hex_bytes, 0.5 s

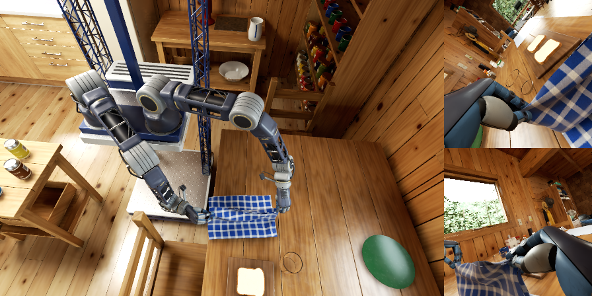R -22 979 358, 99 14 9, 14 -42 -90, 0, tips 8 38 103, 18 39 104, 2 47 107, -11 38 102. L 276 981 382, 1 98 -17, -9 17 98, 0, tips 13 -31 104, 18 -44 106, 4 -41 106, -10 -38 102. Camera 1116, 2 81 59, 100 -2 0

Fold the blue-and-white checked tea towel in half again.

7B570C82085077D6CFFFF8008008008008008008008008008008008007F98AC88F8A17F5803FFF800800800800800800800800800800800800
